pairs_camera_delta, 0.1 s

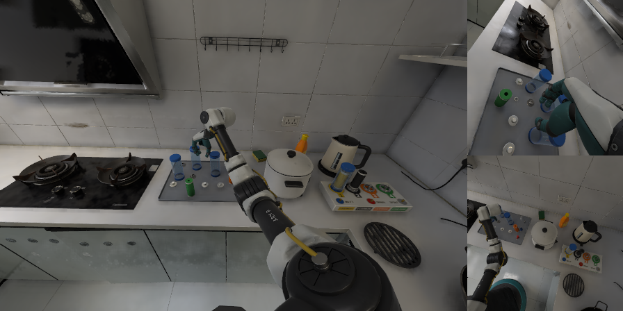R -145 -9 768, -3 80 59, -92 -25 29, 28, tips 15 25 124, 24 68 125, 6 68 125, -10 40 66, -22 40 60. Base. Head -45 34. Camera 1465, 2 -81 -58

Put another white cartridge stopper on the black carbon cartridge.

position x=-3 y=+47 z=+34 rotation rx=-0.1 ry=+1.5 rz=+0.5 grip=-5 thumb thumb_x=+0 thumb_y=+2 thumb_z=+0 index index_x=+0 index_y=-1 index_z=+0 middle middle_x=+0 middle_y=-1 middle_z=+0 ring ring_x=+0 ring_y=+0 ring_z=+0 little little_x=+0 little_y=+0 little_z=+0 | base forward=+0 left=+0 turn_left=+0.0 | head pan=+0.1 tilt=+0.0
